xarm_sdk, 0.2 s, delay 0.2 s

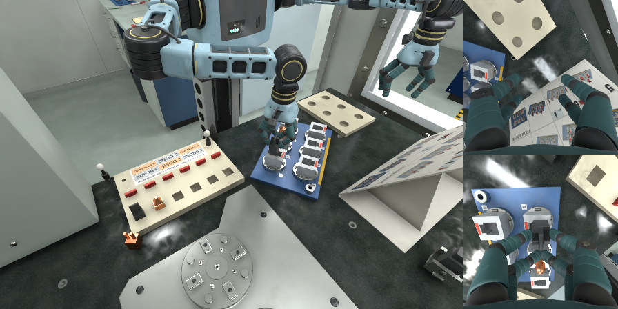R 482 -151 108, 0 0 -100, -86 -51 0, 18, tips 19 -17 130, 19 17 131, -19 5 127, -19 -5 127. L 600 201 200, 0 0 -100, 66 75 0, 60, tips 19 38 131, 19 -38 131, -19 -38 131, -19 38 131. Base. Camera 819 -531 548, -59 39 -71, 57 82 -2
right.set_servo_cartesian([482.1, -151.0, 108.3, -179.8, 0.1, -59.5])
right.set_gripper_position(140)
right.move_thumb(18.7, -17.2, 129.9)
right.move_index(18.6, 17.5, 130.8)
right.move_middle(-18.6, 5.3, 126.7)
right.move_ring(-18.6, -5.2, 126.7)
left.set_servo_cartesian([600.2, 200.7, 200.0, 179.7, -0.1, 138.8])
left.set_gripper_position(455)
left.move_thumb(18.6, 37.9, 130.5)
left.move_index(18.6, -38.1, 130.8)
left.move_middle(-18.6, -38.3, 130.9)
left.move_ring(-18.6, 38.1, 130.8)
base.move(0.0, 0.0, 0.0)

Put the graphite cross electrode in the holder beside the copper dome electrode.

right.set_servo_cartesian([478.8, -140.4, 97.6, -180.5, -10.6, -58.5])
right.set_gripper_position(29)
right.move_thumb(18.7, 3.2, 121.2)
right.move_index(18.6, -13.7, 114.6)
right.move_middle(-18.6, -12.5, 116.3)
right.move_ring(-18.6, 12.6, 116.3)
left.set_servo_cartesian([600.2, 201.2, 199.9, 179.8, -0.1, 138.8])
left.set_gripper_position(452)
left.move_thumb(18.6, 38.2, 130.5)
left.move_index(18.6, -38.2, 130.8)
left.move_middle(-18.6, -39.3, 130.9)
left.move_ring(-18.6, 38.3, 130.8)
base.move(0.0, 0.1, 0.0)
